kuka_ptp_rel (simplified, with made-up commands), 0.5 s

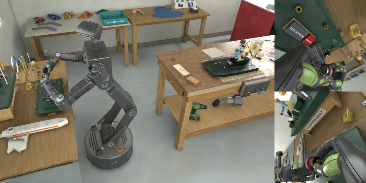R joints 2 41 5 112 94 -61 65, 443 -198 168, 0 100 -5, 86 -3 -50, 16, tips 15 31 124, 24 61 125, 6 62 125, -10 40 66, -21 39 60. L joints 70 27 -82 101 95 -40 152, 443 -125 165, 1 -100 4, 1 4 100, 27, tips 15 -26 125, 21 -68 125, 4 -67 125, -12 -68 122, -28 -70 109. Torso joints 462. Base. Camera 200 1538 1231, -25 -74 -62, -95 31 1

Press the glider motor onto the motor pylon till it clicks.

R: PTP_REL {A1 -0.02, A2 -0.04, A3 -0.05, A4 0.04, A5 -0.07, A6 0.04, A7 0.02}
R: GRIP(4.6)
R: SET_thumb({thumb_x 0.3, thumb_y 5.6, thumb_z -1.5})
R: SET_index({index_x -1.0, index_y -3.9, index_z -1.0})
R: SET_middle({middle_x 0.0, middle_y -2.3, middle_z -2.0})
R: SET_ring({ring_x 0.1, ring_y -0.2, ring_z -2.8})
R: SET_little({little_x -0.1, little_y 0.5, little_z -3.7})
L: GRIP(26.3)
